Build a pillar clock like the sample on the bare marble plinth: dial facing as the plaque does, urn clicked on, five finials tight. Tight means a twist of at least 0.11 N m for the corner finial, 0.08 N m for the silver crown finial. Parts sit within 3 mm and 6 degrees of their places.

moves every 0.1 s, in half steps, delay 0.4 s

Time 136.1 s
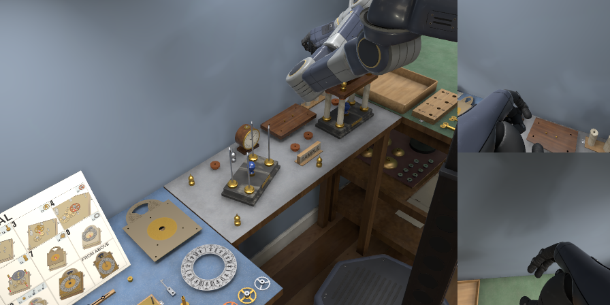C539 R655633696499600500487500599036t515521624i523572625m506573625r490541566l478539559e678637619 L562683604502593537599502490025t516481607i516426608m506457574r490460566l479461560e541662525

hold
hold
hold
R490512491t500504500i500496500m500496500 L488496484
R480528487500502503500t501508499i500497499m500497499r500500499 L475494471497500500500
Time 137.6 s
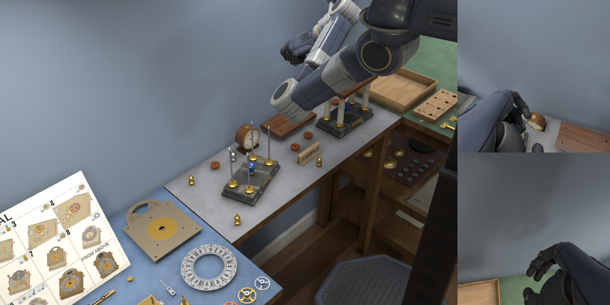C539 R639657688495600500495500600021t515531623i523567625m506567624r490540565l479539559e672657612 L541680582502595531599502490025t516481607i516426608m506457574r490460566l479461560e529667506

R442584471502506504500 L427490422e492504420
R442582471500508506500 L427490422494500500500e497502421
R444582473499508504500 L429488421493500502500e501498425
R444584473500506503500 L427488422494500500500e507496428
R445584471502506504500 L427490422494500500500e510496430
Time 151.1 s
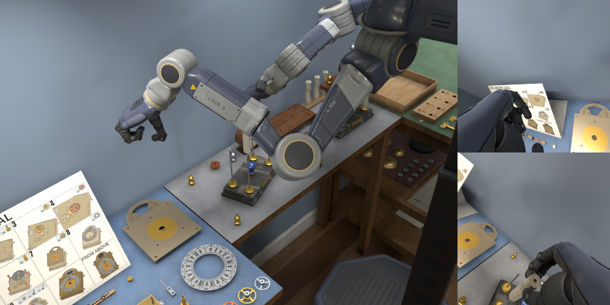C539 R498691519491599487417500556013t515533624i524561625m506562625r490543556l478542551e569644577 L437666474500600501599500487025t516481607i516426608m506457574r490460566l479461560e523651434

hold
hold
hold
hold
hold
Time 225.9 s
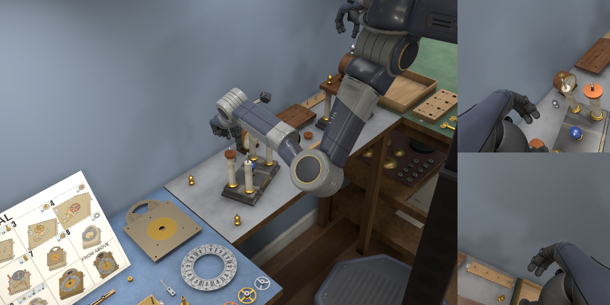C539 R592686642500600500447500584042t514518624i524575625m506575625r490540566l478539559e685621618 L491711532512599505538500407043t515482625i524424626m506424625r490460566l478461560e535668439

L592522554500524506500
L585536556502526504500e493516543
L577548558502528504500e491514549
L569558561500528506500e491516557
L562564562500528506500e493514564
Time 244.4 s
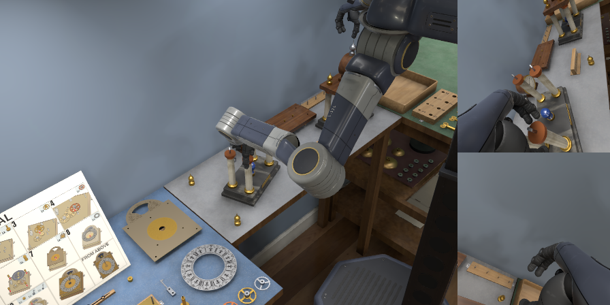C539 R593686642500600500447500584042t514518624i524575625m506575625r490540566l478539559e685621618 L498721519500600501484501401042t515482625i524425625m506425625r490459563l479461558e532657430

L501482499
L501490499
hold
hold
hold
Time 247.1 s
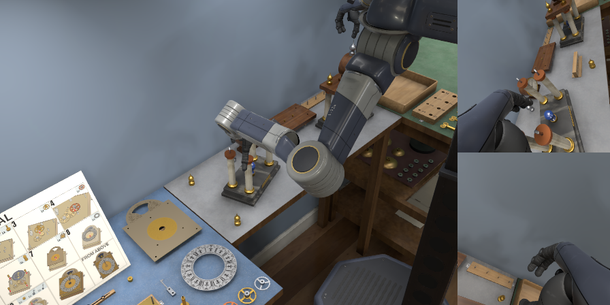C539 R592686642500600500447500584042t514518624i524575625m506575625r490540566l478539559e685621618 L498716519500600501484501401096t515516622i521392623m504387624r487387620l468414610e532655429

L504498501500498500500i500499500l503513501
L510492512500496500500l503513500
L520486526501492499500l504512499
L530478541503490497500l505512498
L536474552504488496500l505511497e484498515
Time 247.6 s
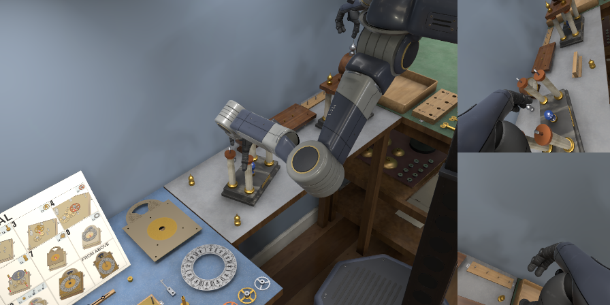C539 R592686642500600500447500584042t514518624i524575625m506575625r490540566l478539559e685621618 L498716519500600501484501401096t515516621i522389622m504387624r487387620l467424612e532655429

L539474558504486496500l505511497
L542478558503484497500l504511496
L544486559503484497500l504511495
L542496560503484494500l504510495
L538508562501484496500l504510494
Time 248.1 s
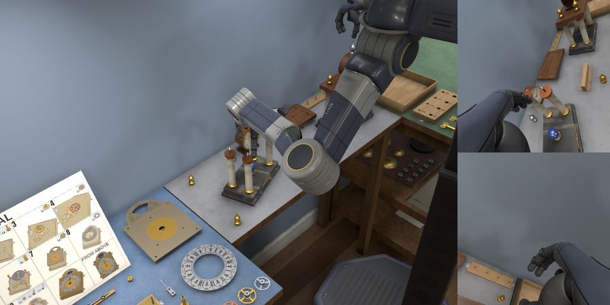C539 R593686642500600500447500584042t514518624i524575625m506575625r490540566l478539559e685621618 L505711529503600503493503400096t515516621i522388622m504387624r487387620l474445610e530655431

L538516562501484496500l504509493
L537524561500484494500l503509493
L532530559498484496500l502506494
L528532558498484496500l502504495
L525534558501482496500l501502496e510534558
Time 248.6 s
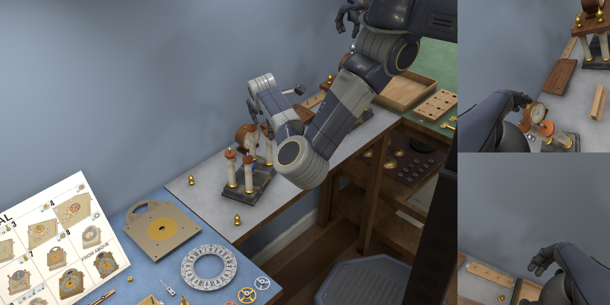C539 R593686642500600500447500585042t514518624i524575625m506575625r490540566l478539559e685621618 L516710547506600504509504400096t515516621i522388622m504387624r487387620l481461602e526660440

L524536560501482496500l501502496
L521536560501484496500l500502496
L520536559501484496500l500502496
L518536560501484496500l500501496
L520536561501484496500l501501496
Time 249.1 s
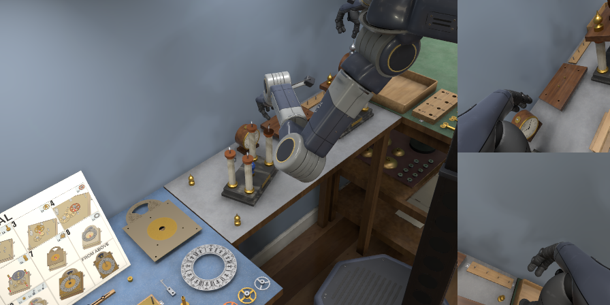C539 R593686642500600500447500584042t514518624i524575625m506575625r490540566l478539559e685621618 L524719564511599505525502403096t515516621i522388622m504387624r487387620l484470593e527671456

L518536560503484497500l501501496
L518534560504484496500l501501496
L518534560504484496500l500500496e504498564
L517534562503484497500l500500497
L514532562504484498500l500500497
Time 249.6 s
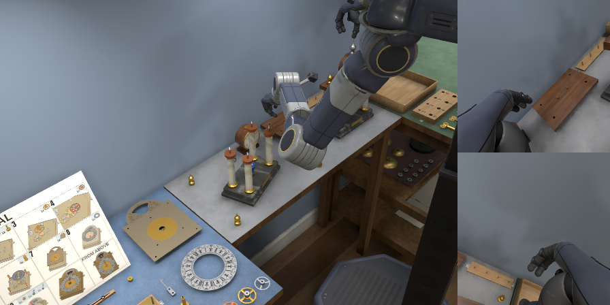C539 R593686642500600500447500585042t514518624i524575625m506575625r490540566l478539559e685621618 L530730582515599506539500408096t515516621i522388622m504387624r487387620l484472586e531677473

L517534562506484497500l500500496
L515534560504484496500l500500496
L517536559504484496500l500500496
L515536555504486496500l500500496
L510534539504490496500l500500496
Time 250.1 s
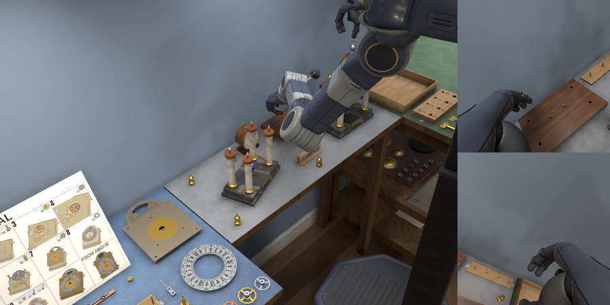C539 R593686642500600500447500585042t514518624i524575625m506575625r490540566l478539559e685621618 L535740599517598510553500415096t515516621i522388622m504387624r487387620l485473580e534677491

L504528525504492498500l499500496
L502514510l499499497
L499500501l499499497
Lm500496499l500499497
Lm500495498l500499496
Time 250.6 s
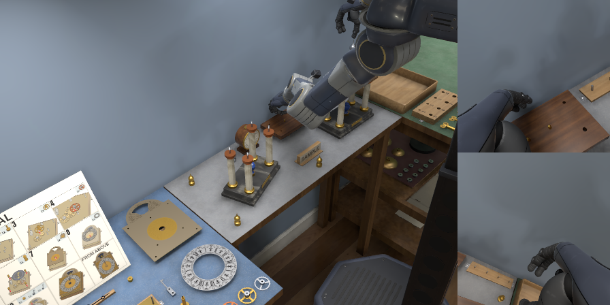C539 R593686642500600500447500585042t514518624i524575625m506575625r490540566l478539559e685621618 L539751613520597515562499422096t515516621i522388622m504387624r487387620l485473573e540674510

Lm500493498
Lm500491497l499499497e488488508
Lm500490496l499499497e479480511
Lm500490496l499499497e479480514
Ll499498497e482478514
Ll499498497e484478515
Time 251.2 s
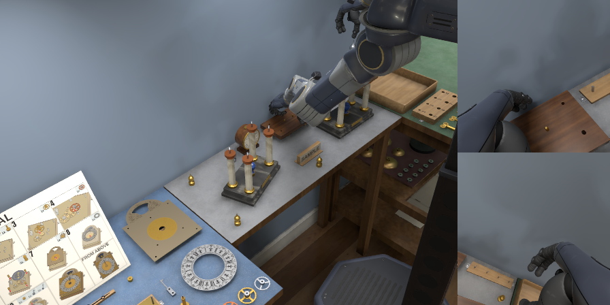C539 R593686642500600500447500584042t514518624i524575625m506575625r490540566l478539559e685621618 L539752614520597516563499423096t515516621i522388622m504389625r487387620l484471567e542673512

Lm501492497l499498497
L494496500m501493497l499498497
Lm501494498l499498497
Lm501495498l499498497
Lm500495498l499498497
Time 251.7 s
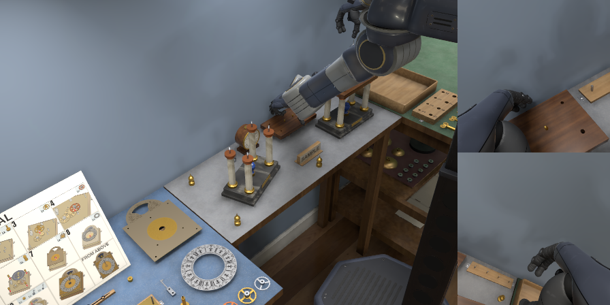C539 R593686642500600500447500584042t514518624i524575625m506575625r490540566l478539559e685621618 L540752614520597516563499423096t515516621i522388622m504386624r487387620l482469562e537668515

Lm500495498l499498498
L494506500m499495498l499498498
L492516500503502500500l499498498
L492524500m499493498
L493524499m498490497l500499499
L493516499m498488496
Lm497486495
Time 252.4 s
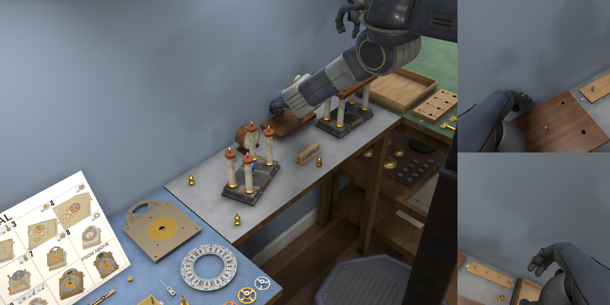C539 R593686642500600500447500584042t514518624i524575625m506575625r490540566l478539559e685621618 L540753614520597516563500423096t515516621i522388622m504388625r487387620l480464556e537668515

Lt499499500m497485494
Lt495498500
Lt495500500i499504502m498495498r500504501
Lt500493503i499508503m500508501r500508502
Lt503493503r500508502
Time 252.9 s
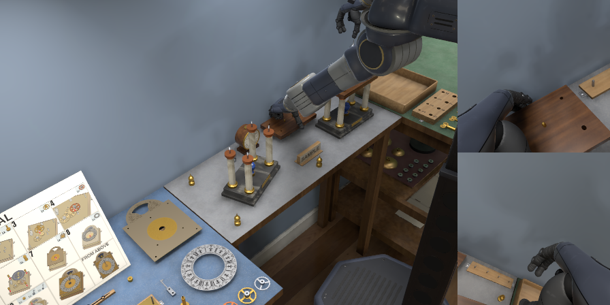C539 R593686642500600500447500584042t514518624i524575625m506575625r490540566l478539559e685621618 L539757614520596518563501422096t515517621i522388622m504389625r487387620l479462554e540669517

Lt504495502m499505500r500507501
Lt501496502i500504501m499500499r500505500
Lt500497501m499501499r500504500
Lm499502500r500505500
Lt499496502r500506500
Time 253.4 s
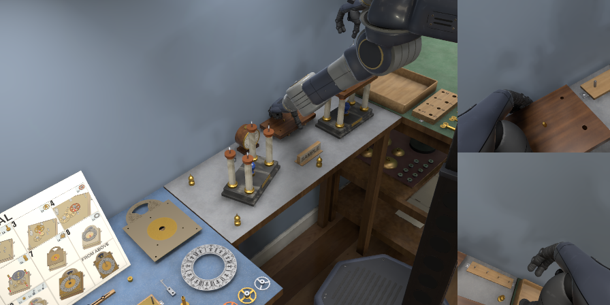C539 R593686642500600500447500584042t514518624i524575625m506575625r490540566l478539559e685621618 L538757615520596517563501422096t513516621i521393624m504395626r487395622l479462554e540669517

Lm500503500r500507500
hold
hold
hold
hold
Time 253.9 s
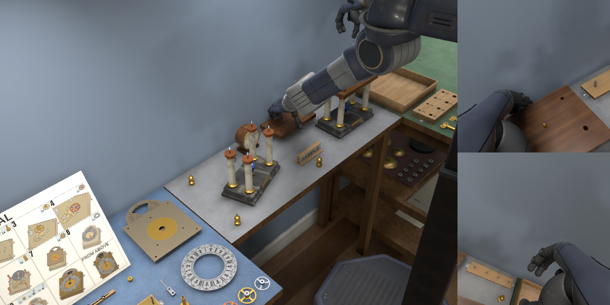C539 R593686642500600500447500585042t514518624i524575625m506575625r490540566l478539559e685621618 L538757615520596517563501422096t514519620i521395624m503397626r487399621l479462554e540668517

Lr501502501
L501496496i500502501m500503500r501504501
L500482494i500503501m500505500r502506501
L497466489i500504501m500506500r502509501
L488446475500498500500r501510501e456500459
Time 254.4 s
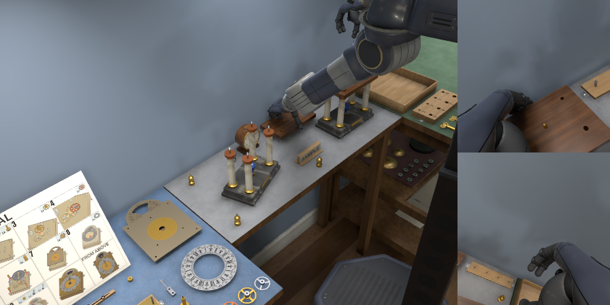C539 R593686642500600500447500584042t514518624i524575625m506575625r490540566l478539559e685621618 L538758615520597517563500422096t515518621i521396624m503398625r487400621l479462554e540668517

L480432460499494501500m500504500r500508500e449500443
L472422450500492500500r499499500e452500431
L469418445499492499500r499494499e457500428
L466416442497494500500r499493500e462496432
L466416442499494501500e466490436
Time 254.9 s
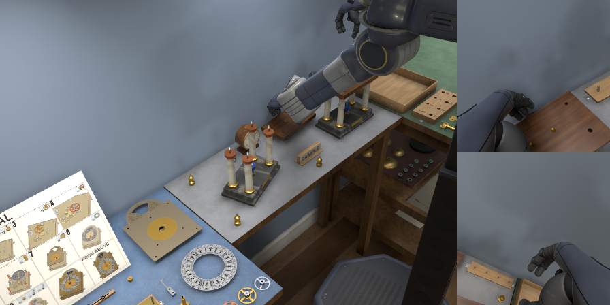C539 R593686642500600500446500584042t514518624i524575625m506575625r490540566l478539559e685621618 L536749611520597517564500423096t514514622i521399625m503403625r489409622l479462554e534669511

L465416441499492501500r500498500e469486442
L465418438497492500500e472484445
L463422434497492500500e475484442
L460430428497492500500e480484439
L458444418499492499500e488488430
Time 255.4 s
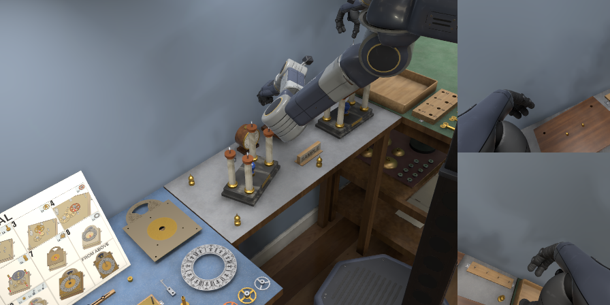C539 R593686642500600500446500584042t514518624i524575625m506575625r490540566l478539559e685621617 L527726596517597518570501428096t514513622i521399625m503405625r488403622l479462554e523669492

L457460411499490499500e498492419
L458480404499488499500e512498413
L457496398500488497500e523500407
L457506398501488499500e533500405
L459510400501488499500e537494409
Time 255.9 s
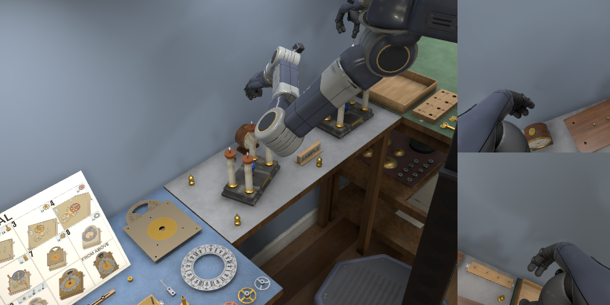C539 R593686642500600500446500584042t514518624i524575625m506575625r490540566l478539559e685621617 L516708577515597518576500434096t514513622i521399625m503405625r488403622l479462554e518665474

L463510407499490499500e536488419
L468508416499490499500e531484434
L476512440500492500500
L486516465
L494512483
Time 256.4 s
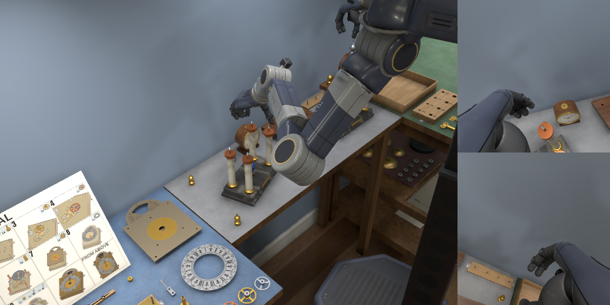C539 R593686642500600500446500584042t514518624i524575625m506575625r490540566l478539559e685621617 L504708550514597521583500444096t514513622i521399625m503405625r488403622l479462554e525665448

L498504493
hold
hold
Li500497499m501492500r500494500
Lt499503499i500493498m501487499r499490498
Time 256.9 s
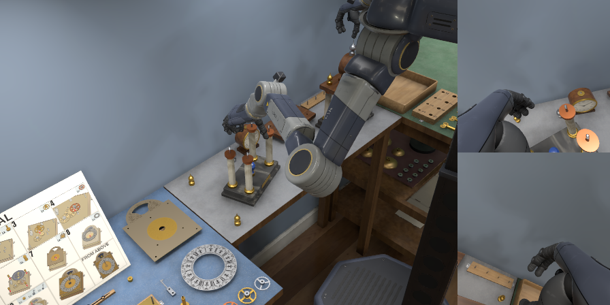C539 R593686642500600500447500584042t514518624i524575625m506575625r490540566l478539559e685621618 L500711539514597522585500447096t514513622i521399625m503405625r488403622l479462554e532663436

Lm501488499r499490498
Li500496499m500491499r499492498
Lt500501500i500496499m500494500
Li500496499m500496500r500496500
hold
hold
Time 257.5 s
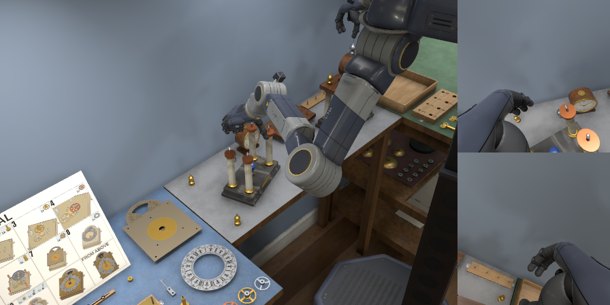C539 R593686642500600500447500584042t514518624i524575625m506575625r490540566l478539559e685621618 L500711539514597521585500447096t513515622i521393624m504393625r487394620l479462554e532663436

hold
L510502512
L521504530500502500500
L535506548499504501500
L542508563499506501500e484524556
L550512576499508501500e482526570
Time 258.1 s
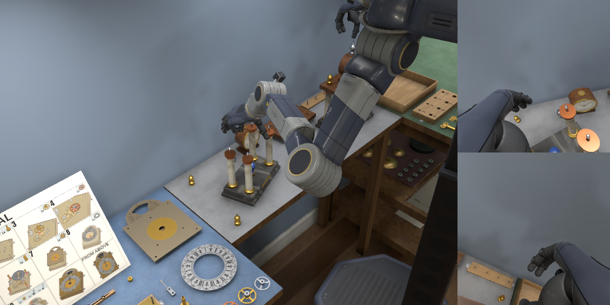C539 R593686642500600500447500584042t514518624i524575625m506575625r490540566l478539559e685621618 L500711539514597521585500447096t513516621i521389622m504387625r487387620l479462554e532663436

L553514584500508503500e486528580
L552522586500508503500e491526584
L549530583499508501500e494520584
L546540580500508500500e498516579
L541548576503508500500e502512575
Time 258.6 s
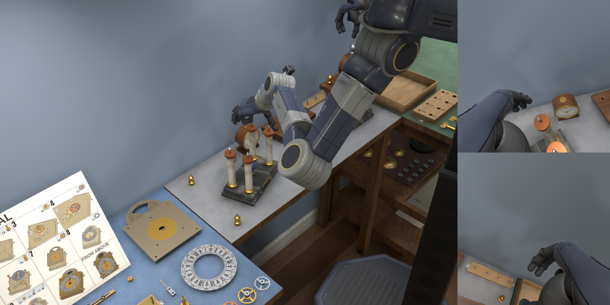C539 R593686642500600500447500585042t514518624i524575625m506575625r490540566l478539559e685621618 L509713554514597520582500443096t513516621i521389622m504387625r487387620l479462554e529669449

L537554575503508500500e503508573
L537556575503508500500e505504578
L537556575503508500500e505500580
L536556576503508500500e509494585
L536554576503508500500e514490589
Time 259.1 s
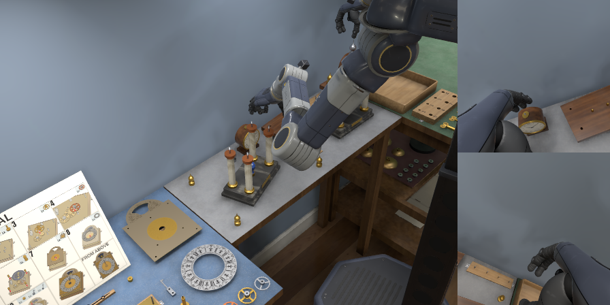C539 R593686642500600500447500584042t514518624i524575625m506575625r490540566l478539559e685621618 L522723577515597518578500437096t513516621i521389622m504387625r487387620l479462554e527674472

L534552575503508500500e521486590
L530550568501508501500e526484587
L525544558501506501500e532482581
L517536540503504500500
L508528521
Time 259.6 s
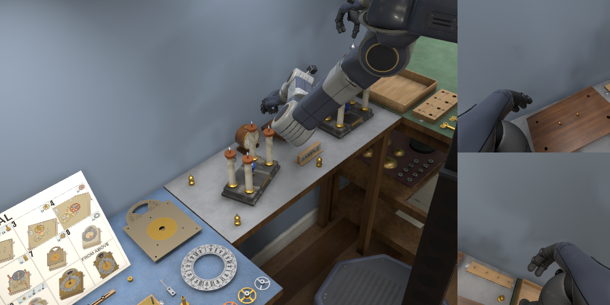C539 R593686642500600500447500585042t514518624i524575625m506575625r490540566l478539559e685621618 L533739599517597517572499431096t513516621i521389622m504387625r487387620l479462554e529673495

L500516506
hold
hold
hold
L501510499500502500500
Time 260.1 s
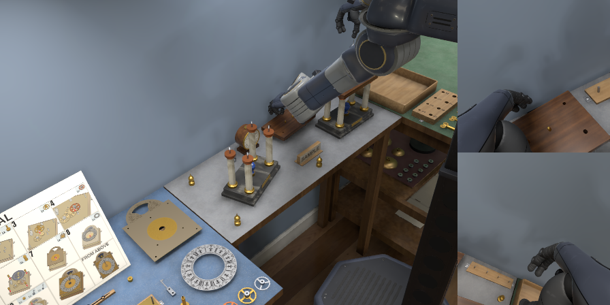C539 R593686642500600500447500585042t514518624i524575625m506575625r490540566l478539559e685621618 L539751612518597516569499427096t513516621i521389622m504387625r487387620l479462554e537670513

L503522497
L501524496
L500520494
L498512496
hold
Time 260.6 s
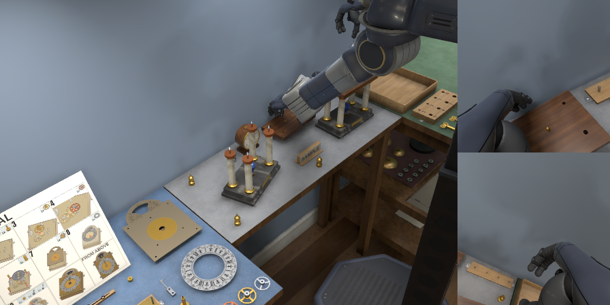C539 R593686642500600500446500584042t514518624i524575625m506575625r490540566l478539559e685621618 L539753613518597516568500427096t513516621i521389622m504387625r487387620l479462554e538670514

hold
Lt501498501
hold
Lt501497501
Lt500497501i500508503m500512502r500508502
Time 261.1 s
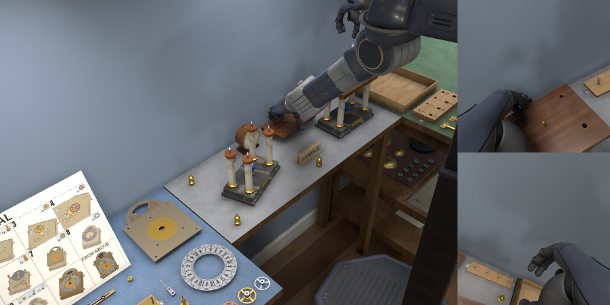C539 R593686642500600500447500584042t514518624i524575625m506575625r490540566l478539559e685621618 L539758613518597516568500427096t513517621i521389622m504387625r487387620l479462554e541670516

Lt502485503
Lt503481503i500507502m500510501r500508502
Lt504478503i500507502m500509500r501506500
Lt505472502i500509503m500511501
Lt504469501
Lt502466501i500511504
Lt498469501i500513504
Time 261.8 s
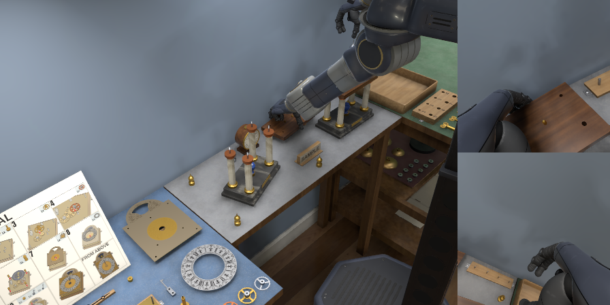C539 R593686642500600500447500584042t514518624i524575625m506575625r490540566l478539559e685621618 L539758613518597516568500427096t517510623i522390622m504393625r487394622l479462554e541670516

Lt495473502
hold
hold
L501492496
L500488494
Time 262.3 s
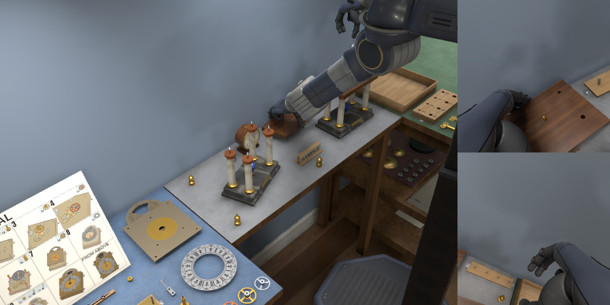C539 R593686642500600500447500584042t514518624i524575625m506575625r490540566l478539559e685621618 L539758613518597516568500427096t523506624i521387621m504392625r487394620l479462554e541670516

L500482494
L500476492
L500472492
L501474490
L501484493
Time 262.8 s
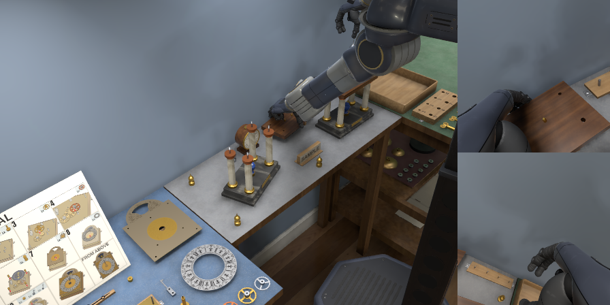C539 R593686642500600500447500584042t514518624i524575625m506575625r490540566l478539559e685621618 L539756612518597516568500427096t519508624i521389622m504392625r487394620l479462554e540670515

hold
hold
L495484490
L491468481e476498476
L486450468500498500500e469500460
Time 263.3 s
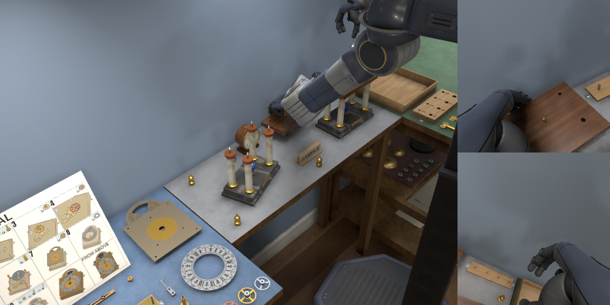C539 R593686642500600500446500584042t514518624i524575625m506575625r490540566l478539559e685621618 L539751611518597516568500427096t519508624i521389622m504392625r487394620l479462554e537671511

L480436460500496500500e468502449
L477426451500496500500e469502442
L474420446500496500500e469500439
L471420443500494500500e472496439
L468420441499494499500
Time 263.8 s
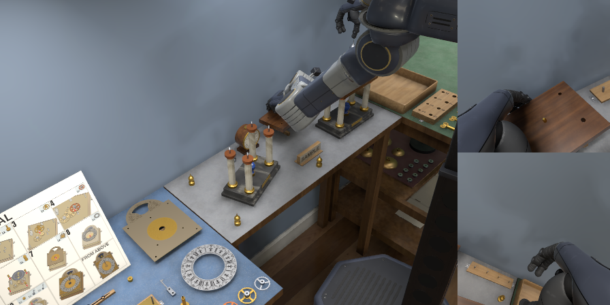C539 R593686642500600500447500584042t514518624i524575625m506575625r490540566l478539559e685621618 L536743606518597517569500428096t519508624i521389622m504392625r487394620l479462554e533671505

L468420441497496500500
L468422438497496500500
L466430434499494499500e479486446
L463438428499494499500e483486438
L460456417499494499500e497492427
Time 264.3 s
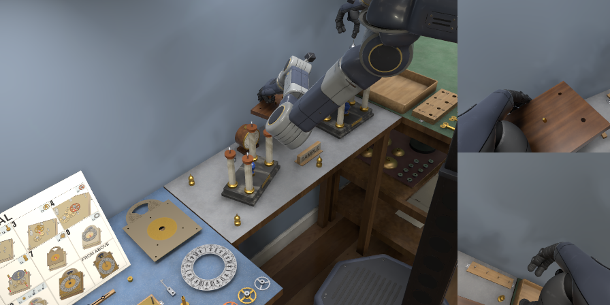C539 R593686642500600500447500584042t514518624i524575625m506575625r490540566l478539559e685621617 L528722592517597518573500431096t519508624i521389622m504392625r487394620l479462554e525671488

L456476408500494500500e509498416
L456492406500494500500e520500410
L456502406501494499500e529496410
L459506406501494499500e531490409
L459506408501494499500e532484415
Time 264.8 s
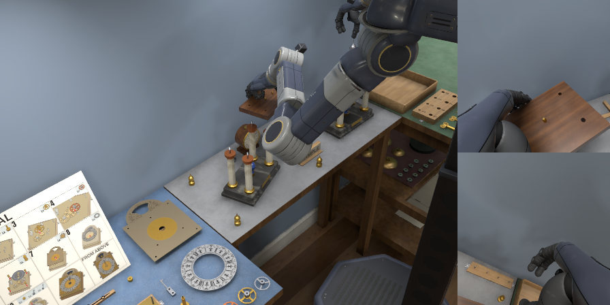C539 R593686642500600500446500584042t514518624i524575625m506575625r490540566l478539559e685621617 L518707572516597518577499436096t519508624i521389622m504392625r487394620l479462554e522669470

L461506415500494500500e528478425
L467506426500496500500e524478438
L478510447500498500500e519486458
L489514468500498500500e513492477
L495510485
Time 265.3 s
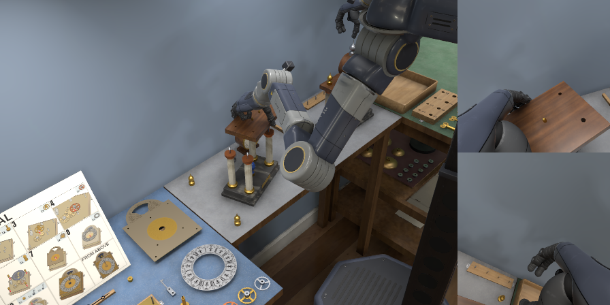C539 R593686642500600500447500584042t514518624i524575625m506575625r490540566l478539559e685621617 L506708547515597520580500440096t519508624i521389622m504392625r487394620l479462554e530668445

hold
hold
hold
L501502499
L501506501501498501500
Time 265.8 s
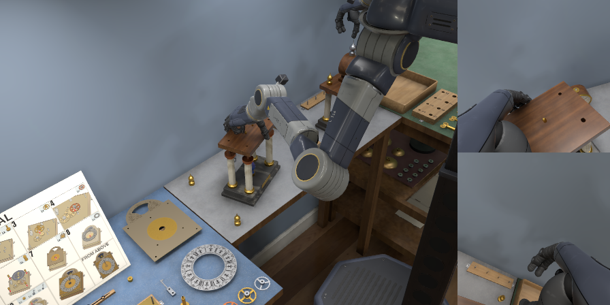C539 R592686642500600500446500584042t514518624i524575625m506575625r490540566l478539559e685621618 L501711537515597521581500442096t519508624i521389622m504392625r487394620l479462554e535664434

L501508501
L501506499
L503506497
L503506497
L501504499
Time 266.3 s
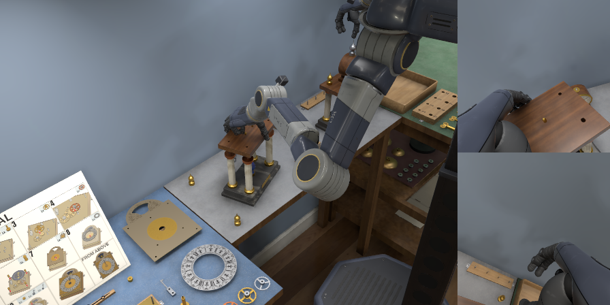C539 R592686642500600500447500584042t514518624i524575625m506575625r490540566l478539559e685621618 L501712538514597521582501442096t519508624i521389622m504392625r487394620l479462554e536665435

hold
hold
hold
L501500499
L501504499
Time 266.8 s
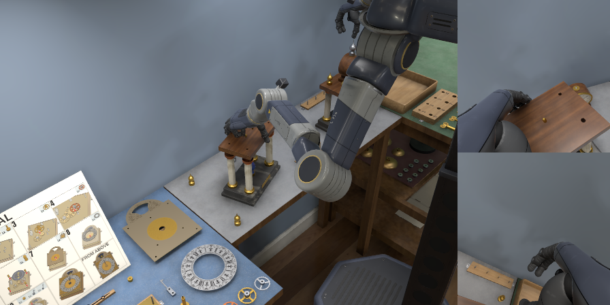C539 R593686642500600500447500584042t514518624i524575625m506575625r490540566l478539559e685621618 L501714538514597521582501443096t519508624i521389622m504392625r487394620l479462554e537666435

L501510499
L501514499
L501516499
L501514499
L501508499
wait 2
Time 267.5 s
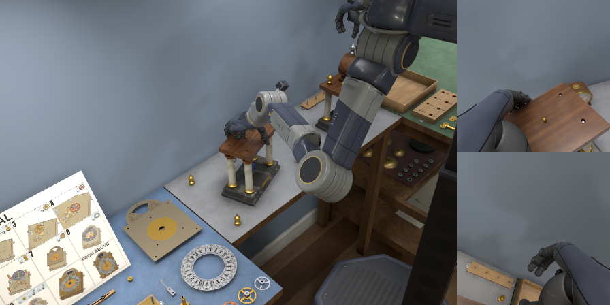C539 R593686642500600500447500584042t514518624i524575625m506575625r490540566l478539559e685621618 L501716538514597521582501443096t519508624i521389622m503392625r487394620l479462554e538667435

Lt494512497i501492496m500489498r499489496
Lt494508498i501493496m500486496r498486495
Li502494496m500485495r498486494
Lt497509495i501495497m500494498r500497499
L501500499t499504498i500500501m500502501r501504503
Lt499500500i499504503m500505502r501506504
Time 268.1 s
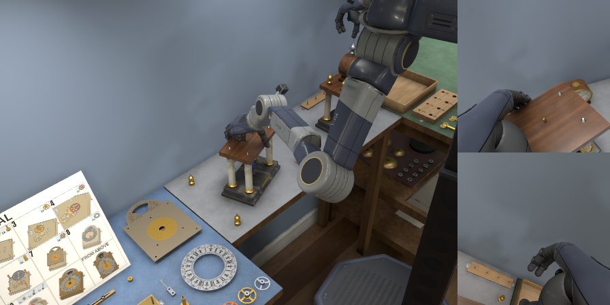C539 R593686642500600500447500584042t514518624i524575625m506575625r490540566l478539559e685621618 L501719538514597521582501443096t519509624i521388621m503391625r487392620l479462554e538667435

Lt501495503i499504503
Lt501496502i499500500m501502501
Li500498499
hold
Lm500501500
